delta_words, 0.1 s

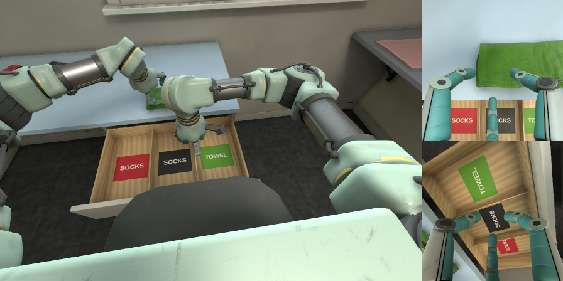R -56 491 316, 2 100 10, -68 8 -72, 48, tips 0 -32 147, 28 16 147, -28 16 146. L -234 443 538, -7 85 52, 80 -26 55, 70, tips 0 43 147, 37 -21 147, -37 -21 146. Base. Head -8 56. Camera 1365, 0 83 55, 100 0 0

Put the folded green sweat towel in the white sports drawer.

R right 1 up 10 away 29 tipaway 2 ccw 12 tipright 4 open 4t500498500i501501500m499501500 L left 1 tipaway 0 open 1t500500500i500500500m500500500 B500500500 E499500
